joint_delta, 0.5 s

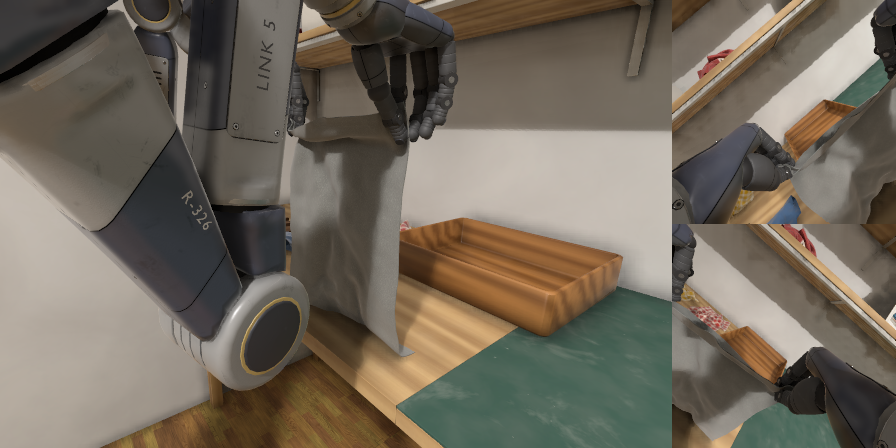R joints -25 37 10 136 -10 -114 -5, 432 -116 1067, 35 6 -94, 92 16 35, 0, tips 15 42 125, 23 50 126, 4 49 125, -13 47 122, -28 49 110. L joints 9 40 -24 136 10 -114 17, 432 119 1068, 35 -7 -93, -92 17 -36, 0, tips 13 -42 125, 23 -53 126, 5 -48 125, -12 -47 122, -27 -49 110. Torso joints 553. Base. Camera 143 -398 1070, 56 78 -27, 81 -58 1

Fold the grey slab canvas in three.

R252674746475277493256501t503531485i496482492m501492495r500500500l500500500 L689699322475732489731500t506470486i496521491m500507496l500500500 T501 B500500500
